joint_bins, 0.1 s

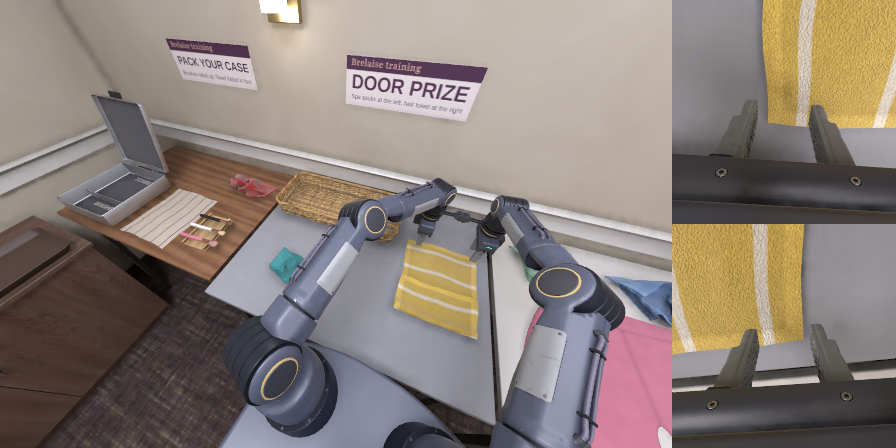R joints 0 73 14 34 -35 76 -83, 688 -166 855, 2 0 -100, 99 11 2, 44. L joints -11 80 21 31 -41 78 -57, 669 20 855, 3 0 -100, -99 -11 -3, 44. Torso joints 506. Base. Camera 44 38 1518, 59 33 -74, 49 -87 0

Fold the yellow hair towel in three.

129 131 128 129 128 124 127 103 129 131 127 128 128 125 129 103 128 128 128 128
